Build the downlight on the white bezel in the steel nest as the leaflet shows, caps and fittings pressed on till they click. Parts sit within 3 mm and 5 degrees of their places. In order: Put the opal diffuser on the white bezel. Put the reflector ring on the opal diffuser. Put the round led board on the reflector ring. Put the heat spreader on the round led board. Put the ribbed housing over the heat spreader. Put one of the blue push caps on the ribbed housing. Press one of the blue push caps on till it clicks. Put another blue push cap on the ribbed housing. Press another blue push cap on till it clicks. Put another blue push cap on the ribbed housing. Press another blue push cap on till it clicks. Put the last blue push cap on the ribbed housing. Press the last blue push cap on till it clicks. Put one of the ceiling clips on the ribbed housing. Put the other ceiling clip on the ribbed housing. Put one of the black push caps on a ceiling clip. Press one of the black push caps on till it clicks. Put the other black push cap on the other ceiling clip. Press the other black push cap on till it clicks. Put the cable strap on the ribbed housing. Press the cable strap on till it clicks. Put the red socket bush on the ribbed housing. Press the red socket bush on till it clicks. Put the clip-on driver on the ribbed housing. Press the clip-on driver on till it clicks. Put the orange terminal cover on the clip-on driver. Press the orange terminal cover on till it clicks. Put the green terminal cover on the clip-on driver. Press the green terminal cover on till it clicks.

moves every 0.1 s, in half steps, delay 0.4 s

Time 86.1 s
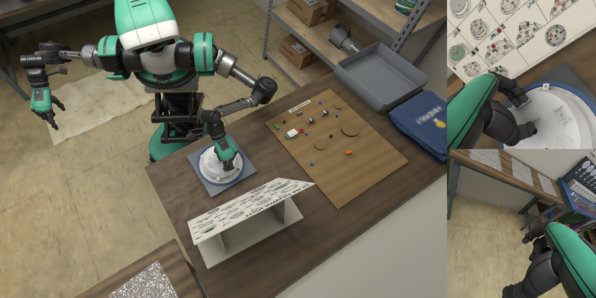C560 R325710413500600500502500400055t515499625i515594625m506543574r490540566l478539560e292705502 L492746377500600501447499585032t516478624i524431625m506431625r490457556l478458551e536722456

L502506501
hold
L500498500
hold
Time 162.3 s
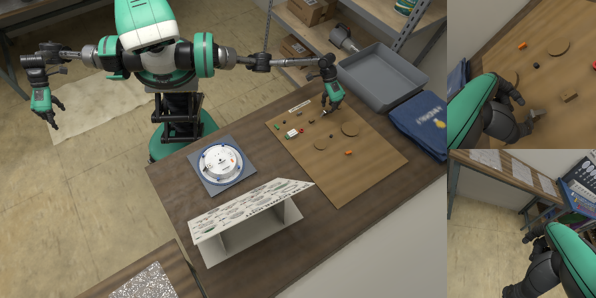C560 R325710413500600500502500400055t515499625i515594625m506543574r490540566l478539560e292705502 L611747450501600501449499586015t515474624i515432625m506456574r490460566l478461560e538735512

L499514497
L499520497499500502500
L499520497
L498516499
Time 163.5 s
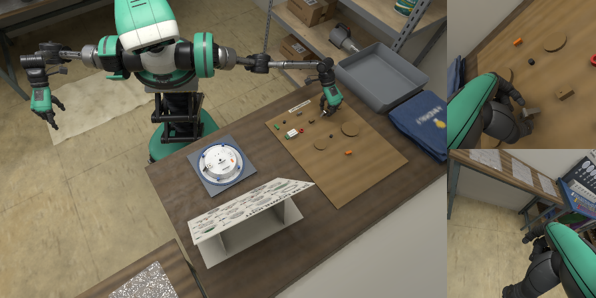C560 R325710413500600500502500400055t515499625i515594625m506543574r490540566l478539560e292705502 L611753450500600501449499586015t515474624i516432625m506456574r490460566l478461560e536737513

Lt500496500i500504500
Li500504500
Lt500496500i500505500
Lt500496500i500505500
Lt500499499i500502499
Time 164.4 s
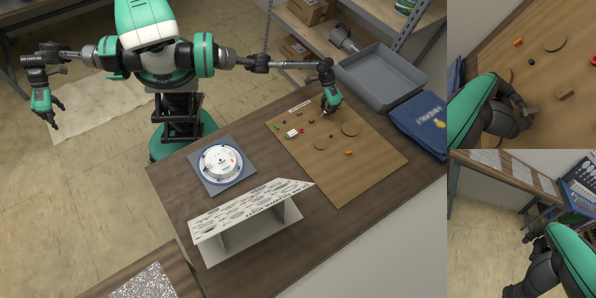C560 R325710413500600500502500400055t515499625i515594625m506543574r490540566l478539560e292705502 L611753450501600501449499586005t515467625i515439626m506456574r490460566l478461560e536737513

Lm500500497r500500497l500500498
Lm500500497l500500498
L500496500m500500497r500500497l500499498
L500484500
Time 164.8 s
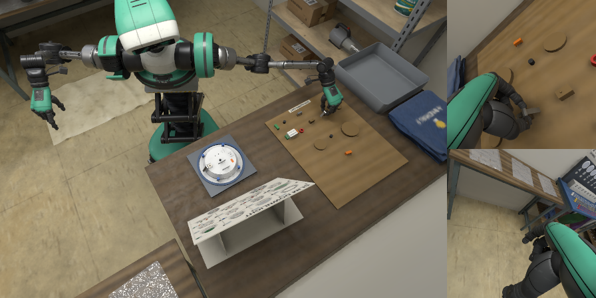C560 R325710413500600500502500400055t515499625i515594625m506543574r490540566l478539560e292705502 L611753450500600501449499586004t515467624i516440625m506456571r491460563l479461557e536737513

L500468500m500500497l500499498
L492450497m500500497r499499498l500499498
L480438491500502500500
L457440479500514500500
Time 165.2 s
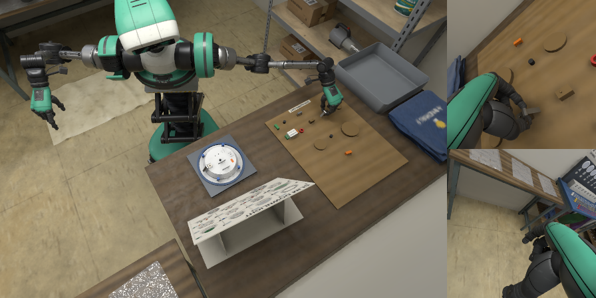C560 R325710413500600500502500400055t515499625i515594625m506543574r490540566l478539560e292705502 L611752450501600501449499586004t515467624i516440625m506456568r491460560l479460554e537737513

L435450467500530500500r500498499
L419468458500550500500e503494499
L410484454500566500500
L408494454500572500500
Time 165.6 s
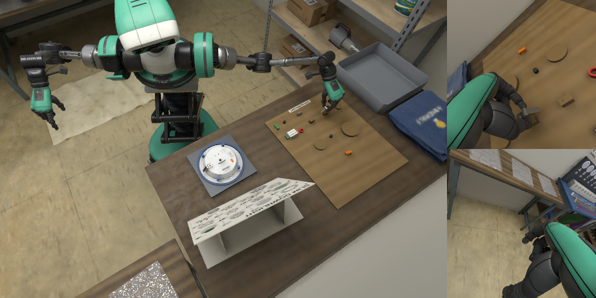C560 R325710413500600500502500400055t515499625i515594625m506543574r490540566l478539560e292705502 L607741448501600501452500588004t515467624i516440625m507456565r490459558l478459552e539734512

L408496454499574502500
L408496454499574502500
L408496454499576502500
L408496454499576502500
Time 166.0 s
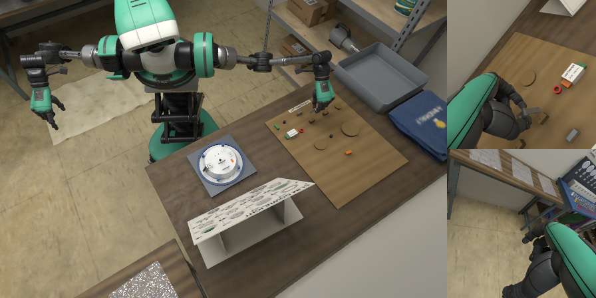C560 R325710413500600500502500400055t515499625i515594625m506543574r490540566l478539560e292705502 L589736439502600501491499600004t515467624i516440625m507456565r490457557l478459552e539733510

L408496454499574502500
L408498454499574502500e518466472
L407498456499574502500e519458470
L407498456499574502500
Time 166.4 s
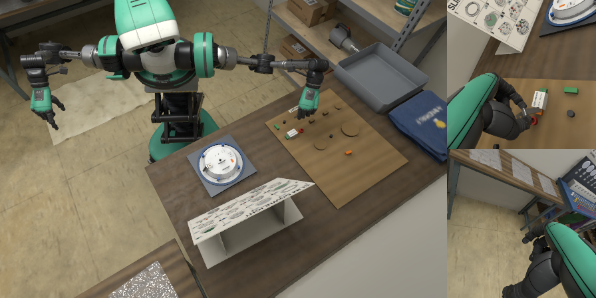C560 R325710413500600500502500400055t515499625i515594625m506543574r490540566l478539560e292705502 L571735429502600500543499590004t515467624i516440625m507456565r490457557l478459552e541731505

L408496454499574502500
L410498454499574502500
L410496454499572502500
L410496454497572501500
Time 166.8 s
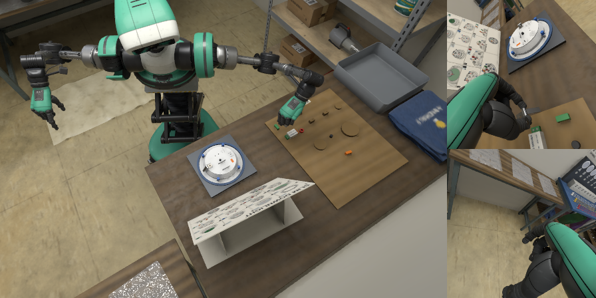C560 R325709413500600500502500400055t515499625i515594625m506543574r490540566l478539560e292705502 L552735420502600500582499557004t515467624i516440625m507456565r490457557l478459552e545723499

L410496454497572501500
L412498455499572502500e483386414
L412498453499572502500e468400402
L411502453499574502500
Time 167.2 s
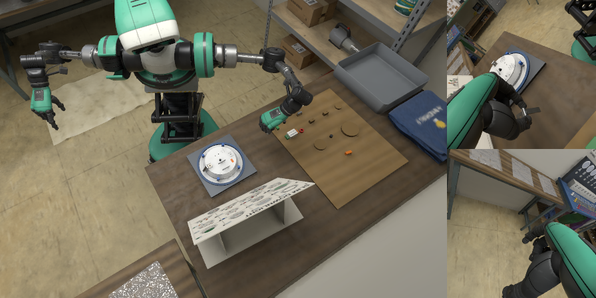C560 R325710413500600500502500400055t515499625i515594625m506543574r490540566l478539560e292705502 L533734410501600500600499509004t515467624i516440625m507456565r490457557l478459552e548706488

L411506453497574501500
L421520460499572502500
L435534467499570502500
L461542478499558502500
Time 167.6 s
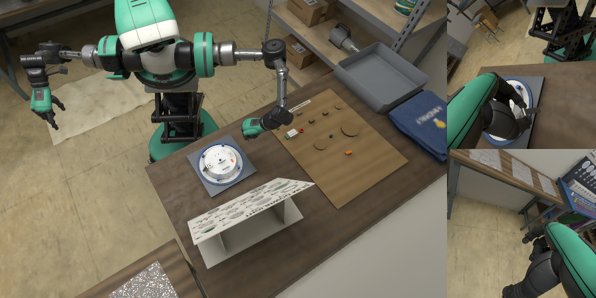C560 R325710413500600500502500400055t515499625i515594625m506543574r490540566l478539560e292705502 L515734401501600499591499458004t515467624i516440625m507456565r490457557l478459552e542685469

L484542490498542499500
L498530499498522499500
L500516500
hold
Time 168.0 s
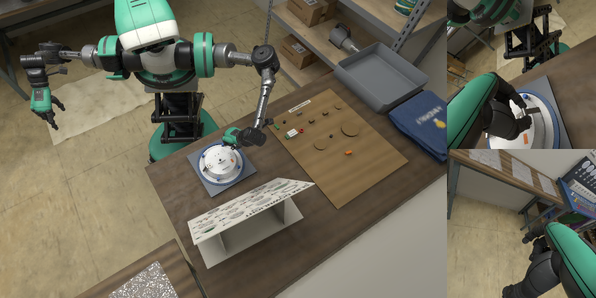C560 R325710413500600500502500400055t515499625i515594625m506543574r490540566l478539560e292705502 L501740394499600500560500420004t515467624i516440625m507456565r490457557l478459552e531680451

hold
hold
L502500501501502498500
L503502497504506493500
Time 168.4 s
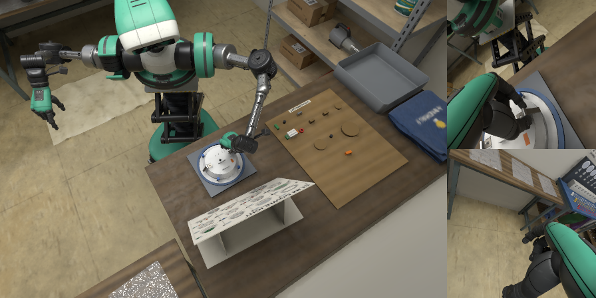C560 R325710413500600500502500400055t515499625i515594625m506543574r490540566l478539560e292705502 L500745393499600499552500414004t515467624i516440625m507456565r490457557l478459552e529680449

L501504496505506491500
L499506496
L500506500
L500504500
L500504500
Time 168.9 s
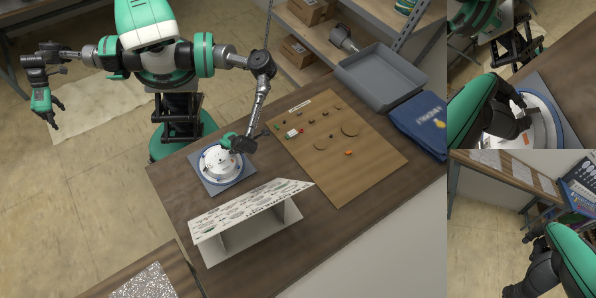C560 R325710413500600500502500400055t515499625i515594625m506543574r490540566l478539560e292705502 L501745393502600501550500413004t515467624i516440625m507456565r490457557l478459552e527680447

L500504500
L500506500
hold
L499504502
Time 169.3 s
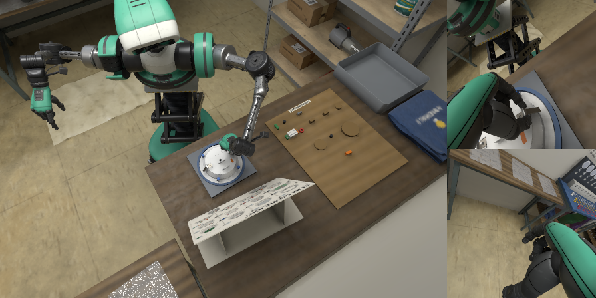C560 R325710413500600500502500400055t515499625i515594625m506543574r490540566l478539560e292705502 L501746393503600502549500413004t515467624i516440625m507456565r490457557l478459552e527680446

L499504502
L500504500
L500502500
hold
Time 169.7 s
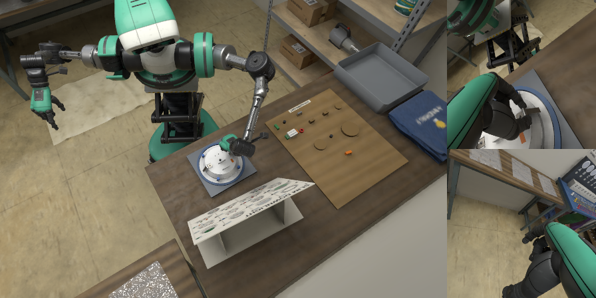C560 R325710413500600500502500400055t515499625i515594625m506543574r490540566l478539560e292705502 L501747393503600502549500413004t515467624i516440625m507456565r490457557l478459552e527681446

hold
hold
Lt501497499i501503499
Lt501500500i500501500
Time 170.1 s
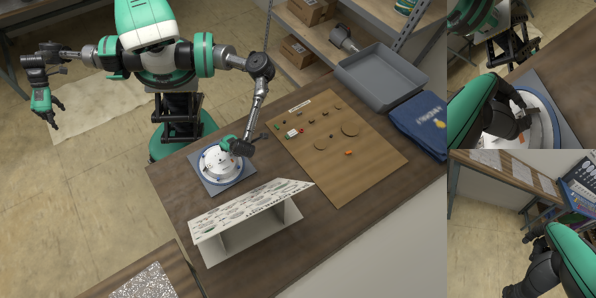C560 R325710413500600500502500400055t515499625i515594625m506543574r490540566l478539560e292705502 L501748393503600502549500413004t515467624i516440625m507456565r490457557l478459552e527681446

Lt500501500i500499500
Lt500502500i500498500
Lt500502500i500498500
Lt500503500i500497500
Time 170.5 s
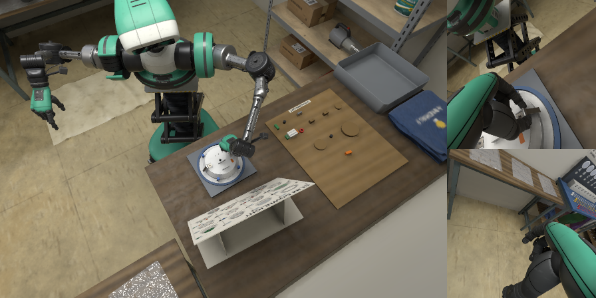C560 R325710413500600500502500400055t515499625i515594625m506543574r490540566l478539560e292705502 L501748393503600501549500413005t515467624i516439625m507456565r490457557l478459552e527681446

Lt500503500i499496500m500500502r500501502l500501501
Lt500503500m500502504r500500503l501502503
Lt500503500i499497500m500502505r500500504l500501503
Lm500502504r500501504
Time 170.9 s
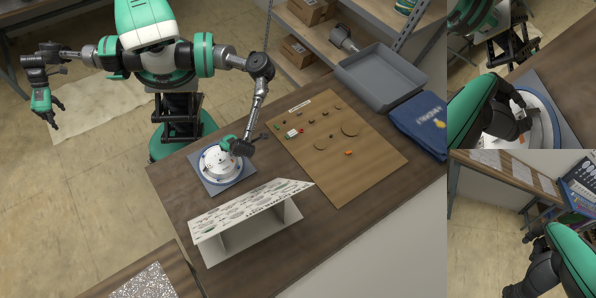C560 R325710413500600500502500400055t515499625i515594625m506543574r490540566l478539560e292705502 L501748393503600501549500413008t515470624i516437625m506456565r490457557l478459552e527681446

L502492501m500500502r500500503l500500502
L502478501m500500502r500500502
L509464510500492500500m500500502r500500502l500500502
L526456522500480500500m500500502l500500502
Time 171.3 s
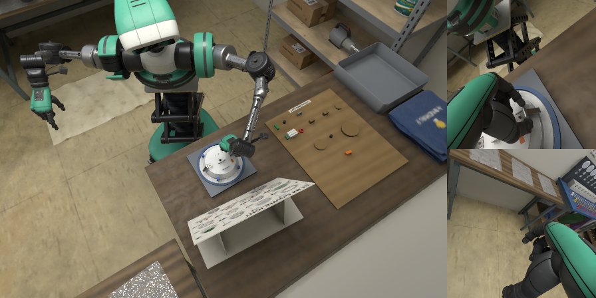C560 R325710413500600500502500400055t515499625i515594625m506543574r490540566l478539560e292705502 L501748393503600501549500413013t515473624i515433625m507458570r490458561l478460555e527681446

L552458541500464500500t500498500i500503500m500498503r500502503l501501503
L574470555498446499500t500494499i501507498m500498500r500501500l501500500
L591484569497436501500t500499500i500502500m500499502r500501501l501500501
L599492576499432502500t500501500i500498500r500500501
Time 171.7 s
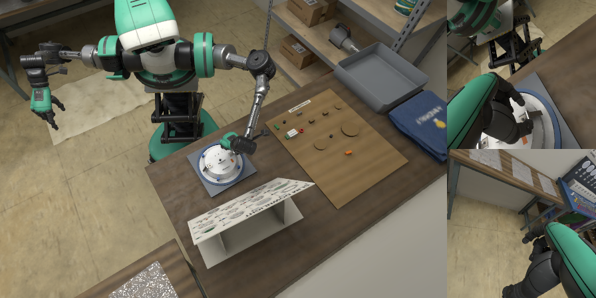C560 R325710413500600500502500400055t515499625i515594625m506543574r490540566l478539560e292705502 L503742394503600502555499416013t515474624i515432625m507458572r490458564l478460557e530679450

L603496577499434502500t500503501
L603498577500434500500
L599498574500436500500
L594498570500438500500e497612571
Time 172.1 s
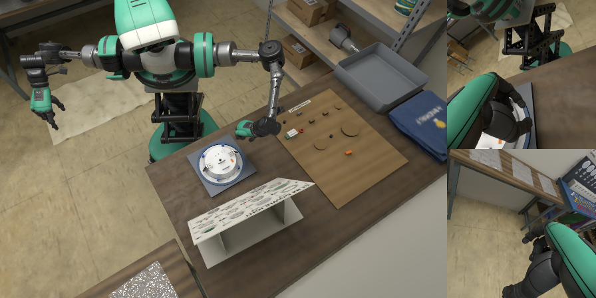C560 R325710413500600500502500400055t515499625i515594625m506543574r490540566l478539560e292705502 L521737407502600501584498446010t515471624i515435625m507457574r490460565l479461559e544688473

L594500570501438498500e491568569
L599506574501436498500e487548569
L594516570501434498500e483540568
L574536555500432500500e480530571
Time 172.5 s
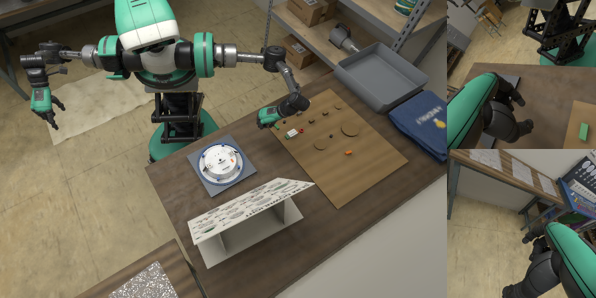C560 R325710413500600500502500400055t515499625i515594625m506543574r490540566l478539560e292705502 L541737423501600500599499489013t515473624i515433625m507457574r490460566l479461559e547714492

L550554538501436498500e479516573
L527554520501448498500
L511544506501464498500
L502528501500482500500
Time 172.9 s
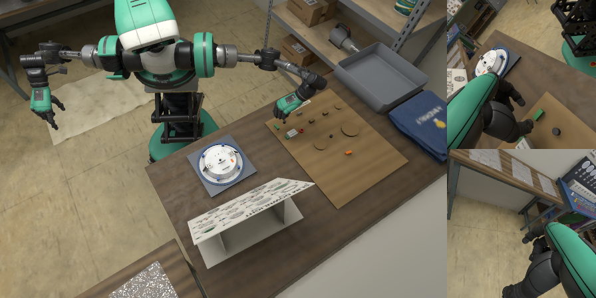C560 R325710413500600500502500400055t515499625i515594625m506543574r490540566l478539560e292705502 L559741436500600500593500536013t515473624i515433625m507457574r490460566l479461559e544723507

L500514500
hold
hold
hold
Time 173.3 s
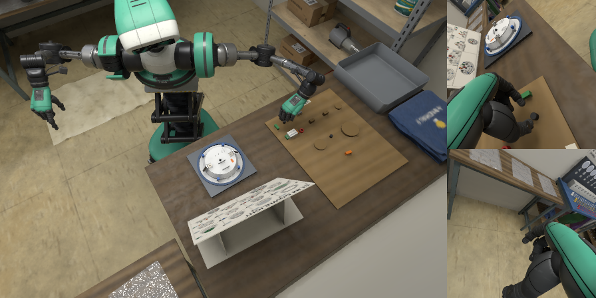C560 R325710413500600500502500400055t515499625i515594625m506543574r490540566l478539560e292705502 L563750439501600501580499560013t515473624i515433625m507457574r490460566l479461559e540726516

hold
L500506500
L500516500
L500522500
L500522500
L499518502
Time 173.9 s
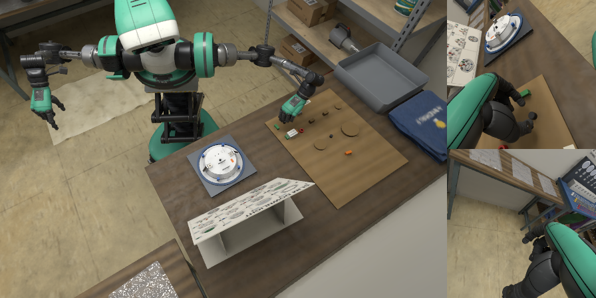C560 R325710413500600500502500400055t515499625i515594625m506543574r490540566l478539560e292705502 L563751439501600501580499560013t515473624i515433625m507457574r490460566l479461559e540727516

L500514500
hold
L500502500
hold
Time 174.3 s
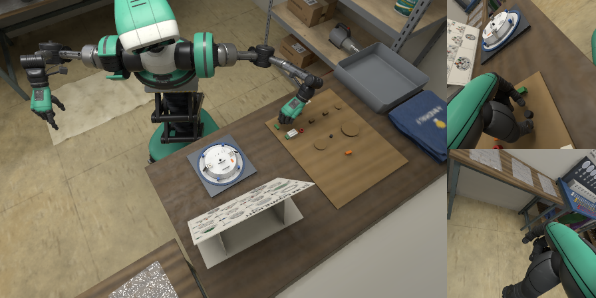C560 R325710413500600500502500400055t515499625i515594625m506543574r490540566l478539560e292705502 L563756439501600501580499560013t515473624i515433625m507457574r490460566l479461559e540728516

Lt500494500i500504500
hold
Lt500494500
Lt500495500i500504500
Lt500495500i500504500
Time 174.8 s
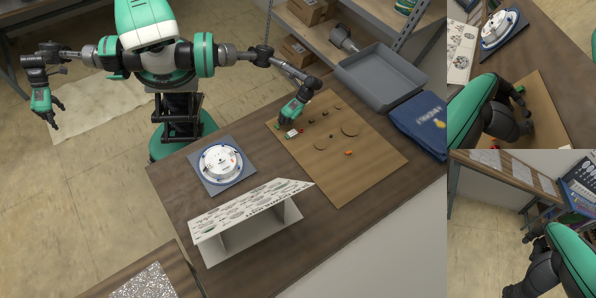C560 R325710413500600500502500400055t515499625i515594625m506543574r490540566l478539560e292705502 L563757439501600501580499560012t515472625i515434625m507457574r490460566l479461559e539728517

Lt500495500i500504500
Lt500499500i500501500
Lt501495498i501505498m500500499r500500499l500500499
Lt501493497i501507498m500500497r500500497l500500497
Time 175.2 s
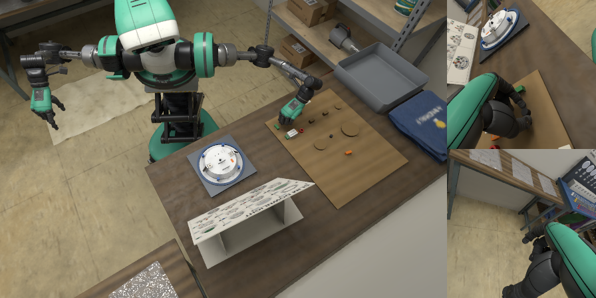C560 R325710413500600500502500400055t515499625i515594625m506543574r490540566l478539560e292705502 L563757439501600501580499560003t515465625i515438625m507457574r490460566l479461559e539728517

Lt500491497i501508498
Lt500492498m500500497r500500497
Lm500500497r500500497l500500498
Lt501493498m500500497l500499498
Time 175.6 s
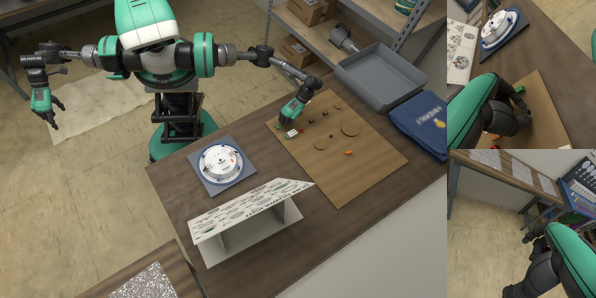C560 R325710413500600500502500400055t515499625i515594625m506543574r490540566l478539560e292705502 L563757439501600501580499560001t515464624i516440625m507457573r490460565l479461558e539728517

Lm500500497r500500497l501499498
Lm500500497r500500497l500499498
L500492500
L500476500m500500497r500499498l500499498
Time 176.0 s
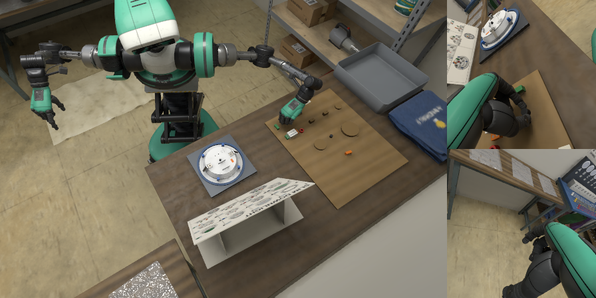C560 R325710413500600500502500400055t515499625i515594625m506543574r490540566l478539560e292705502 L563757439501600501580499560001t515464624i515440625m507456569r490460561l479460555e539728517

L497458497500496500500
L490440492500490500500e505488498
L471434480500480500500m499499499r499499499e504488499
L443438462500470500500e502494501
L421456446499464502500
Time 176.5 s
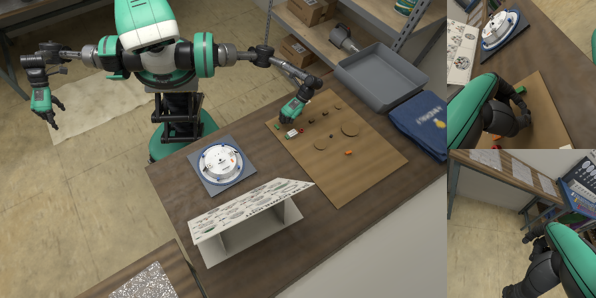C560 R325710413500600500502500400055t515499625i515594625m506543574r490540566l478539560e292705502 L563754439501600500580499560001t515464624i515440625m507456566r490459558l479459553e540727516

L411474438499464502500
L406488434499464502500
L404494434499462502500
L404496434499462502500e511480487
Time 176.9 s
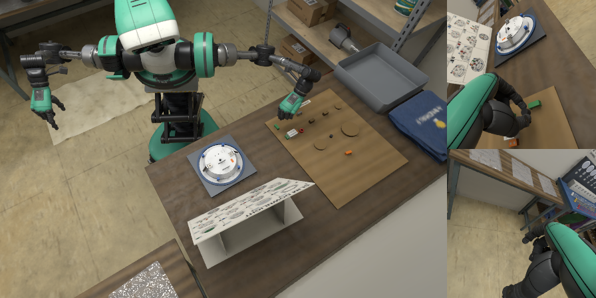C560 R325710413500600500502500400055t515499625i515594625m506543574r490540566l478539560e292705502 L555741433501600500569499572001t515464624i515440625m506455564r490458557l479458552e540726516

L404496434499462502500
L404496434499462502500
L406496434497462501500
L406498434497462501500
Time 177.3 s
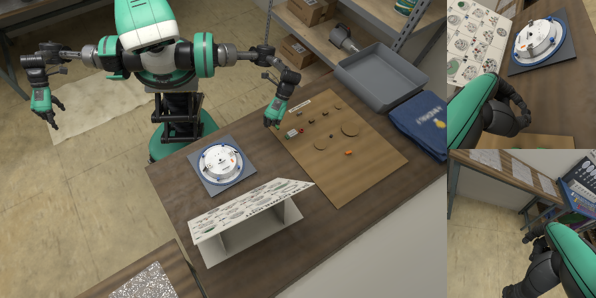C560 R325710413500600500502500400055t515499625i515594625m506543574r490540566l478539560e292705502 L536739420500600501548499588002t515464624i516440625m506455564r490458557l478458552e542724514

L406498434498462499500
L407496432500462500500
L407496432500462500500
L407498432498462499500
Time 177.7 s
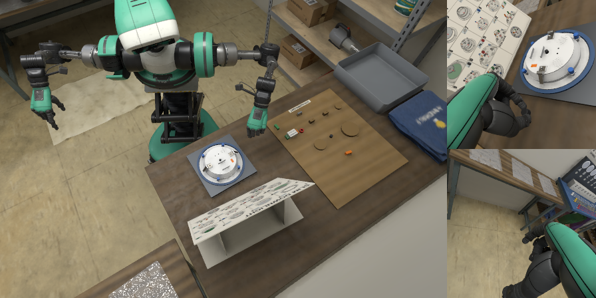C560 R325710413500600500502500400055t515499625i515594625m506543574r490540566l478539560e292705502 L516738406500600501523499597001t515464624i516440625m506455564r490458557l478458552e546716503

L409498433498462499500e472414372
L414502437498462499500e458428376
L421510441497462501500
L439520456497466501500
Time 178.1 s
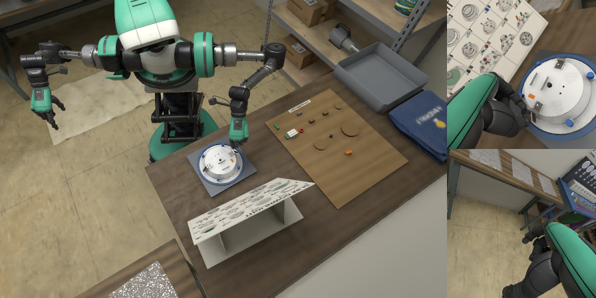C560 R325710413500600500502500400055t515499625i515594625m506543574r490540566l478539560e292705502 L497737392500600501496499600001t515464624i516440625m506455564r490458557l478458552e547698481

L463528473500474500500
L485530489500484500500
L495520496
Lt502493498r500499500
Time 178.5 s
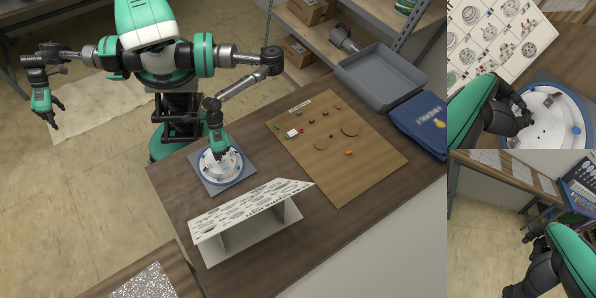C560 R325710413500600500502500400055t515499625i515594625m506543574r490540566l478539560e292705502 L479739379500600499471500596001t515464624i515440625m506455564r490458557l478458552e537686458

L500502500
hold
hold
L499502502
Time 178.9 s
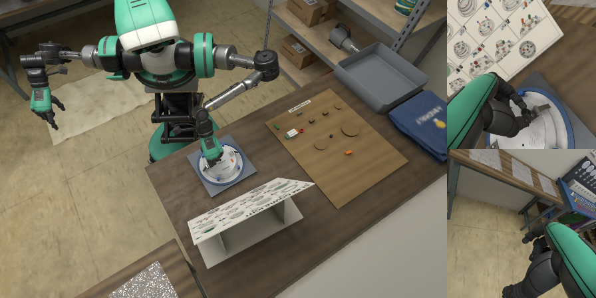C560 R325710413500600500502500400055t515499625i515594625m506543574r490540566l478539560e292705502 L476744377499600499461500592001t515464624i516440625m506455564r490458557l478458552e534685453

L499504502499498502500
L499508504
L499506502
L500506500
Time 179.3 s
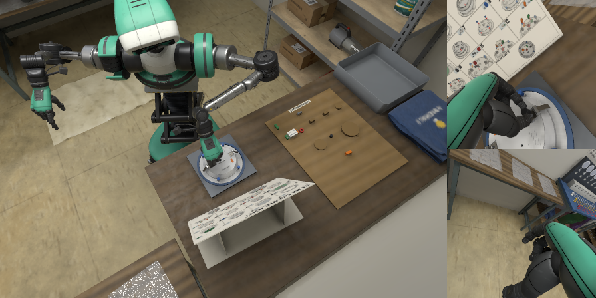C560 R325710413500600500502500400055t515499625i515594625m506543574r490540566l478539560e292705502 L476744377500600499462500592002t516464624i516440625m506455564r490458557l479458552e534685453

L500504500
L500504500
L500504500
L502504501
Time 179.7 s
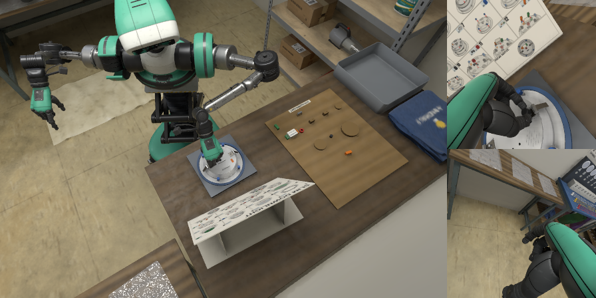C560 R325710413500600500502500400055t515499625i515594625m506543574r490540566l478539560e292705502 L475745377499600499461500592002t516464624i516440625m506455564r490458557l479458552e534685453

L500504500
L500504500
hold
hold
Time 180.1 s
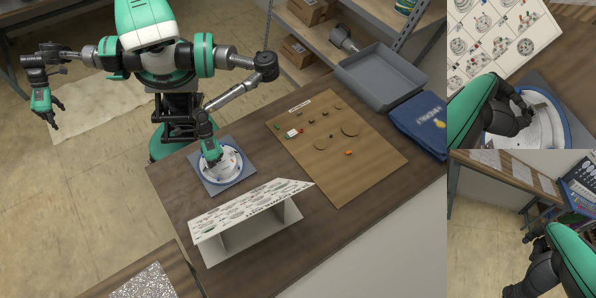C560 R325710413500600500502500400055t515499625i515594625m506543574r490540566l478539560e292705502 L475746377499600499461500592002t516464624i516440625m506455564r490458557l479458552e534686453

hold
L500498500t500495498i501506498
Lt500498500i500502500
Lt500501500i500499500
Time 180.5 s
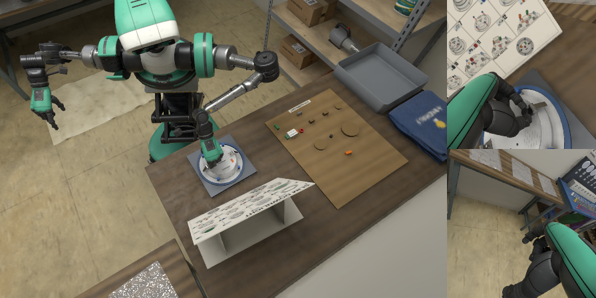C560 R325710413500600500502500400055t515499625i515594625m506543574r490540566l478539560e292705502 L475747377499600499461501592002t516464624i516440625m506455564r490458557l479458552e534686453

Lt500501500i500498500
Lt500502500i500498500
Lt500502500i499497500
Lt500506500i499495500m500500502r500501501l500501501
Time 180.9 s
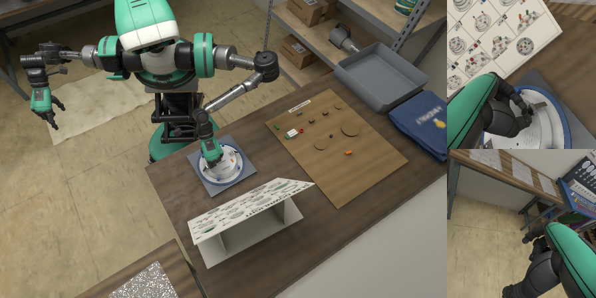C560 R325710413500600500502500400055t515499625i515594625m506543574r490540566l478539560e292705502 L475747377499600499461500592003t516465625i515440626m506455564r490458557l479458552e534686453

Li500497500m500501505r500500503l500502504
Li500498500m500500504r500500504l500501503
Lm500501506r500501503l500501503
Lm500500505r500500502l500500503
